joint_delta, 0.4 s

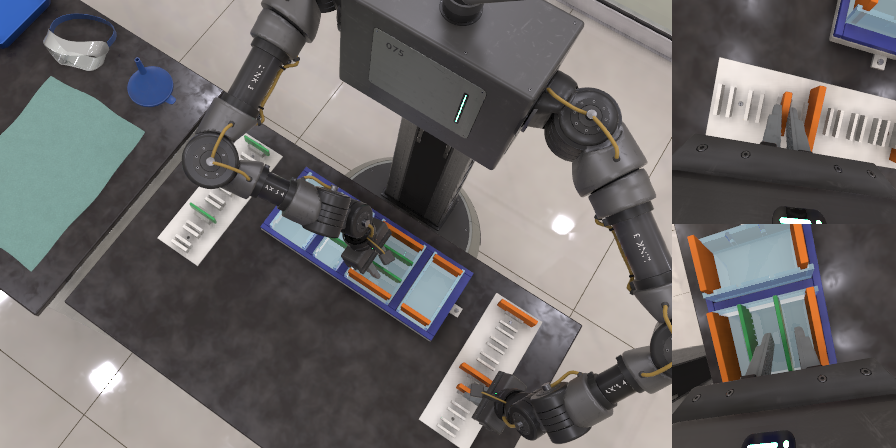R joints 73 3 -114 108 -43 -28 -88, 334 79 49, 0 43 -90, 100 0 0, 30. L joints 76 60 -115 90 -40 16 -150, 451 391 34, 0 -43 -90, -100 0 0, 9. Torso joints 872. Base. Camera 712 204 1454, -27 -18 -95, -57 82 1

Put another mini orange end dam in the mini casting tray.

R520501511525481502530500 L525515505528476496510491 B500500500
